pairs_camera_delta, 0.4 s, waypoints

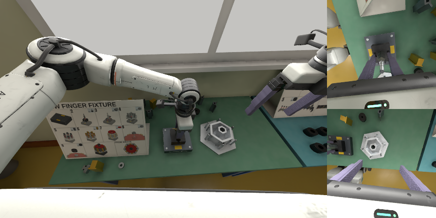R 369 8 380, 0 61 79, 100 1 -1, 128. L 72 107 527, 0 61 79, -6 -79 61, 40. Base. Head 1 52. Camera 601, 0 -62 -79

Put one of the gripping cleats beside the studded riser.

R: position x=+0 y=+0 z=+0 | L: position x=+0 y=-20 z=-26 rotation rx=+0.1 ry=-0.1 rz=-0.2
